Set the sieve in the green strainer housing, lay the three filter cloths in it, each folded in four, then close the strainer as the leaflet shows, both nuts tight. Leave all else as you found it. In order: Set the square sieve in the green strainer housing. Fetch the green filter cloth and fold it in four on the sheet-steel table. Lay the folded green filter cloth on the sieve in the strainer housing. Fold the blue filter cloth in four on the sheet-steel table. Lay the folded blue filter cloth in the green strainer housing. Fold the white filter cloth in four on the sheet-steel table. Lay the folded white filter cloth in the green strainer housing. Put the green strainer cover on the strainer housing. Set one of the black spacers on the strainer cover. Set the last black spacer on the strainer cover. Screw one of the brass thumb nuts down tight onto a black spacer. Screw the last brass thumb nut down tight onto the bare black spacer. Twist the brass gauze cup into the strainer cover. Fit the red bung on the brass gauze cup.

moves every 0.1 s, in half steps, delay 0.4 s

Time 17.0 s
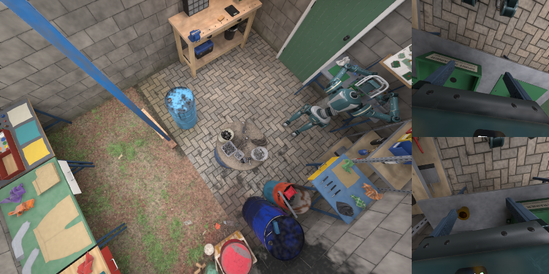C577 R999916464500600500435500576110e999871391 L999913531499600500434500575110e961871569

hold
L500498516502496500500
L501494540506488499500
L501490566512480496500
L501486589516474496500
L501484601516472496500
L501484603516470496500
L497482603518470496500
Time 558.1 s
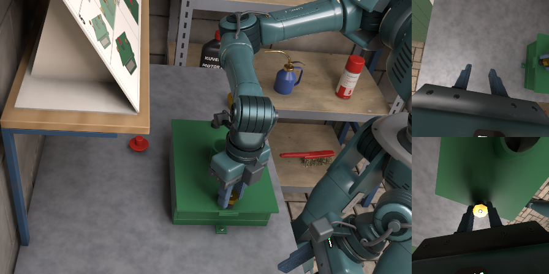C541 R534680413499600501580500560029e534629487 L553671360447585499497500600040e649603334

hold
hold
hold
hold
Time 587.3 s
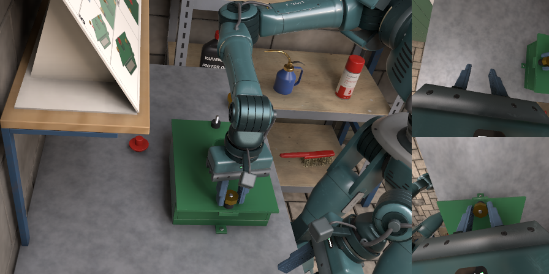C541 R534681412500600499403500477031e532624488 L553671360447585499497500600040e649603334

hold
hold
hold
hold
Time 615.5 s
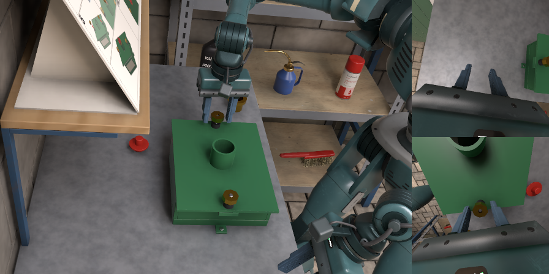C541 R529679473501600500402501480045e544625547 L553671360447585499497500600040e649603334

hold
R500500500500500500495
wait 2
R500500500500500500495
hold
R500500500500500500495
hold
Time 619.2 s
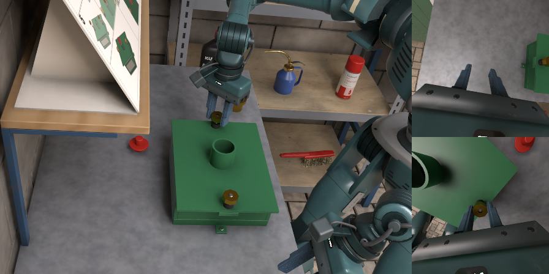C541 R529679473500600500422500562029e545626547 L553671360447585499497500600040e649603334

hold
R500500500500518500500
R500500500500548500500
R500500500500566500500
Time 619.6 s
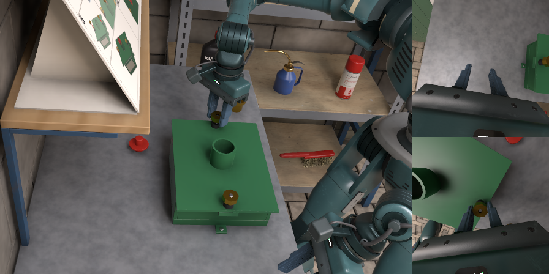C541 R529679473500600500433500574029e545626547 L553671360447585499497500600040e649603334

R500500500500572497500
R500500500500574497500
R499500498500576500500
R499500498500574500500
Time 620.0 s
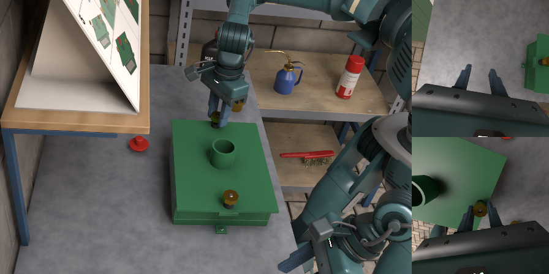C541 R529679473500600500441500581029e545627547 L553671360447585499497500600040e649603334

R500500500500574500500
R500500500500574500500
R500500500500574500500
R500500500500574500500
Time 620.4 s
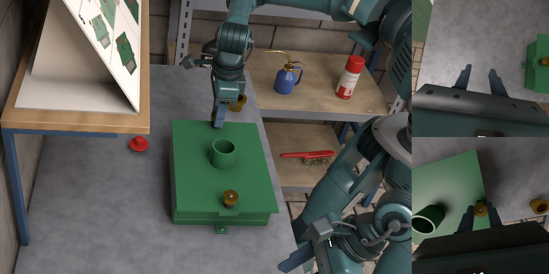C541 R529679473500600500500500600029e545628546 L553670360447585499497500600040e649603334

R500500500500574500500
R500500500502574499500
R500500500500568497500
R500500500500542500500
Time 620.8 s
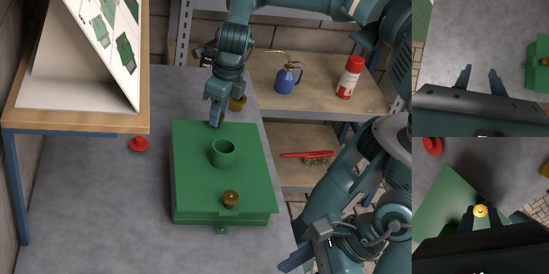C541 R529679473500600500554500584029e545629546 L553671360447585499497500600040e649603334

R500500500500516500500
hold
hold
R500500500500500500516
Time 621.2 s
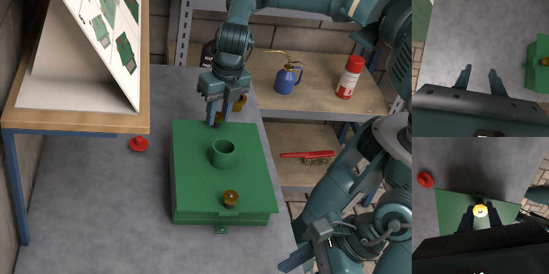C541 R529679473500600501587500549029e545630546 L553671360447585499497500600040e649603334

hold
hold
hold
hold
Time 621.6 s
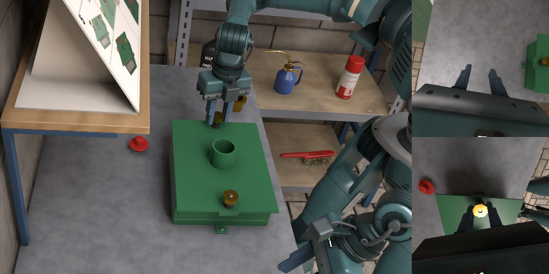C541 R529679473500600500593500537029e545630546 L553671360447585499497500600040e649603334

hold
R500500500500474500500
R500500500500426500500
R498500501500394500500
R498500501500384500500
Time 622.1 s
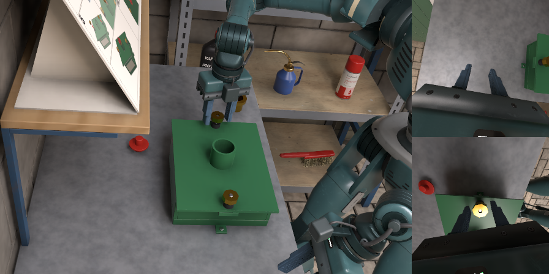C541 R529679473500600500593500537045e545630546 L553671360447585499497500600040e649603334

R500500500498382501500
R500500500498382501500
R500500500500384500500
R500500500501384502500
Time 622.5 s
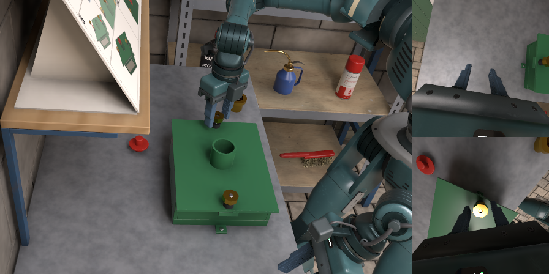C541 R529679473500600500565500576045e545630546 L553671360447585499497500600040e649603334

R500500500498382501500
R500500500498382501500
R500500500500384500500
R500500500500384500500
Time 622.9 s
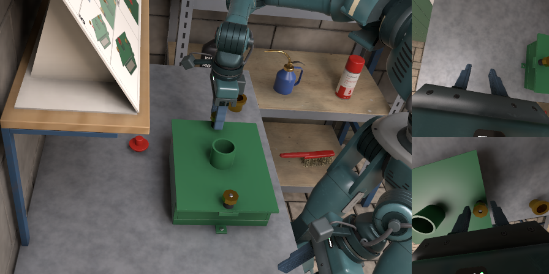C541 R529679473500600500492500600045e545629546 L553670360447585499497500600040e649603334

R501500502498382501500
R501500502498382501500
R500500500500410500500
R499500498500458500500
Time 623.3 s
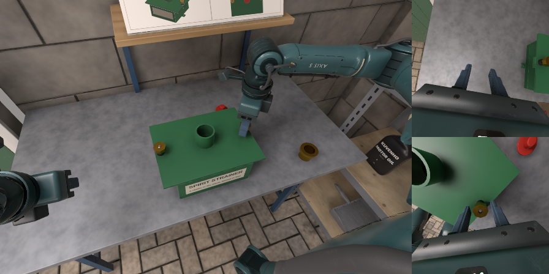C551 R533612350500600500524500597045e608561351 L429603300486585551597500526040e425536200

hold
hold
R500500500500500500500
hold
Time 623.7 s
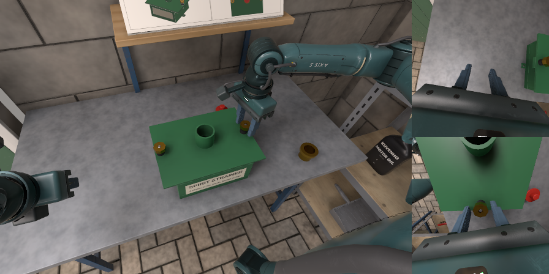C551 R533612350500600499451500587045e608560351 L429603300486585551597500526040e425536200

hold
R500500500500500500495
hold
R500500500500500500495
R500500500500500500495
R500500500500500500495
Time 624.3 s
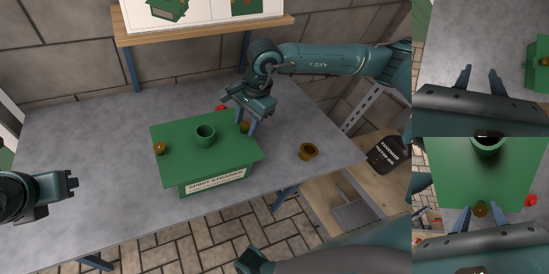C551 R533612350500600499442501581045e608560351 L429604300486585551597500526040e425536200

R500500500500500500495
R500500500500500500495
R500500500500500500495
hold
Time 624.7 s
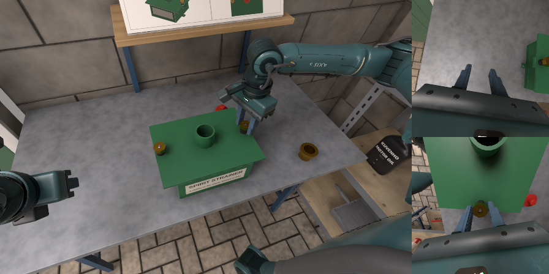C551 R533612350500600499442500581033e608560351 L429604300486585551597500526040e425536200

R500500500500500500495
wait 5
R500500500500518500500
R500500500500550500500
R500500500500572500500
R500500500500578500500
R500500500500578500500
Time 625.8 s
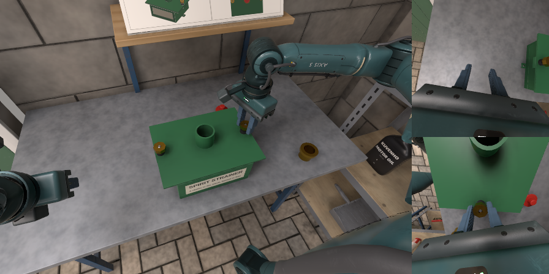C551 R533612350500600499442501581029e608560351 L429604300486585551597500526040e425536200

R500500500499578498500
R500500500499578498500
R500500500500578500500
R500500500500578500500
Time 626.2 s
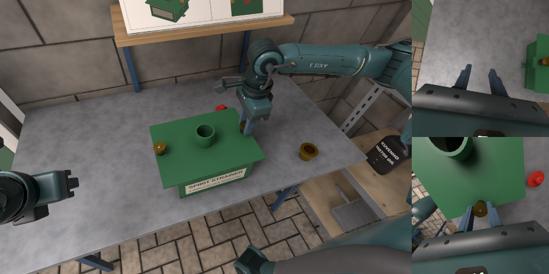C551 R533612350499600500486500599029e608561351 L429604300486585551597500526040e425536200

R500500500500578500500
R500500500498578501500
R500500500498576501500
R500500500500578500500
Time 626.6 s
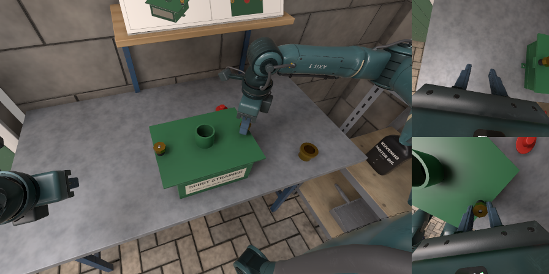C551 R533612350500600500544500590029e608562351 L429604300486585551597500526040e425536200

R500500500500578500500
R500500500500578500500
R500500500500578500500
R500500500498578501500
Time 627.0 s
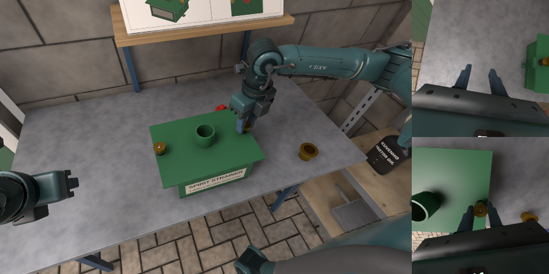C551 R533612350500600500583500556029e608563351 L428604300486585551597500526040e425536200

R500500500498578501500
R500500500500578500500
R500500500499578498500
R500500500497578499500
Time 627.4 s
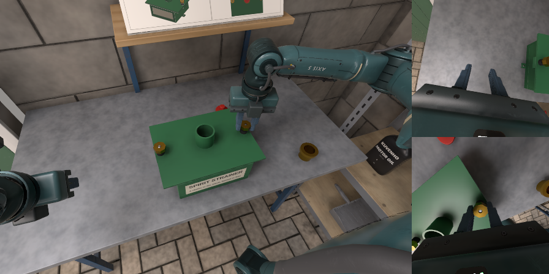C551 R533612350500600501600500492029e608564350 L429604300486585551597500526040e425536200

R500500500500560500500
R500500500500528500500
hold
hold
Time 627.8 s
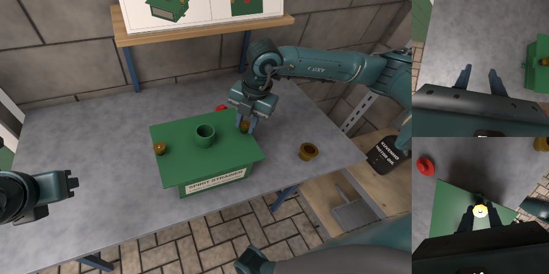C551 R533613350500600500578500437029e607565350 L429604300486585551597500526040e425536200

R500500500500500500516
hold
hold
hold
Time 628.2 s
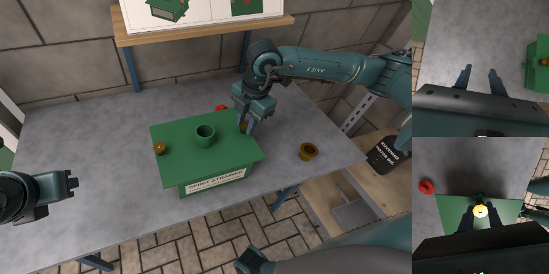C551 R533613350500600500558500419029e607566350 L429604300486585551597500526040e425536200

hold
hold
R500500500500474500500
R500500500500426500500
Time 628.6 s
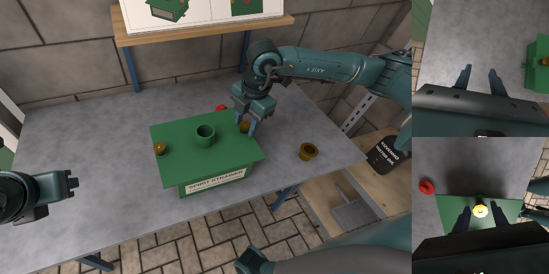C551 R533613350500600500558500418045e607566350 L429604300486585551597500526040e425536200

R500500500500394500500
R500500500500384500500
R501500502501382502500
R501500502501382502500
R500500500502382499500
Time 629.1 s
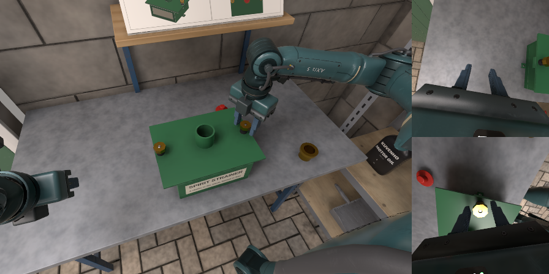C551 R533612350500600500577500436045e607566350 L429604300486585551597500526040e425536200

R499500498502384499500
R500500500501384502500
R500500500501382502500
R500500500500382500500
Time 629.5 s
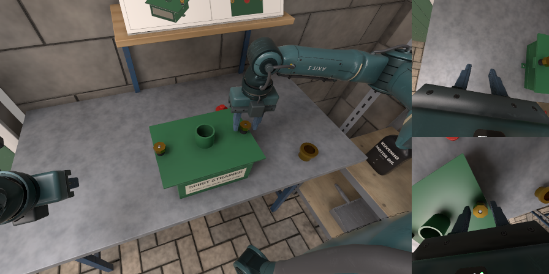C551 R533613350500600500598500521045e608564350 L429604300486585551597500526040e425536200

R500500500500382500500
R500500500500384500500
R502500499500384500500
R500500500500410500500
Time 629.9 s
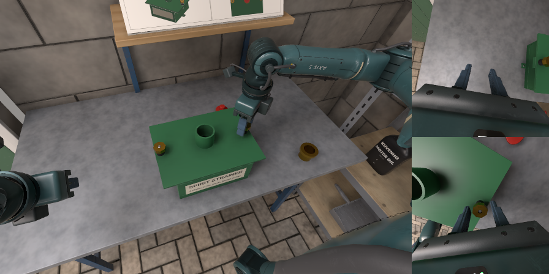C551 R533613350499600500545500589045e608563351 L429603300486585551597500526040e425536200

R500500500500456500500
R499500498
hold
hold
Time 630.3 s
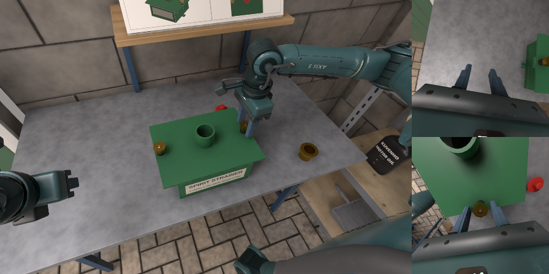C551 R533613350500600499459501591045e608562351 L429604300486585551597500526040e425536200

hold
R500500500500500500495
hold
R500500500500500500495
